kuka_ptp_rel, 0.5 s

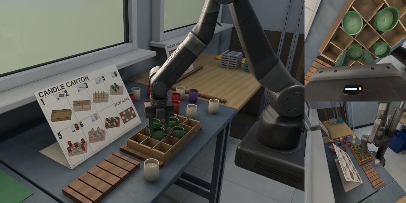R joints -34 43 99 -1 38 79, 462 195 73, 0 -1 -100, -70 -72 0, 49. Torso joints 482. Base. Camera -53 966 625, 53 -74 -41, -81 -58 1

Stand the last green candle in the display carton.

PTP_REL {A1 -0.10, A2 0.66, A3 0.13, A4 -0.09, A5 -0.74, A6 0.18}
GRIP(64.5)
